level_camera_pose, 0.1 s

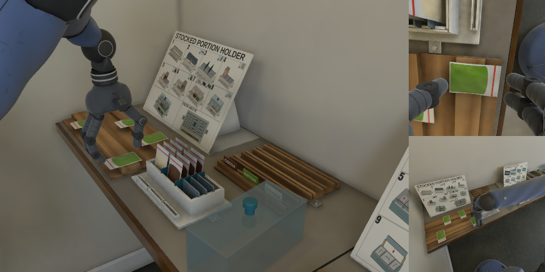R -226 459 888, 5 100 4, -83 7 -56, 82, tips 0 -53 176, 15 51 178, -15 52 178. Base. Camera 518, 0 44 90, 100 1 0
R444615472505600504417507444082t500500500i500500500m500500500 B500500500

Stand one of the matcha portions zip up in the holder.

R444615472505600505417507444083i500501500
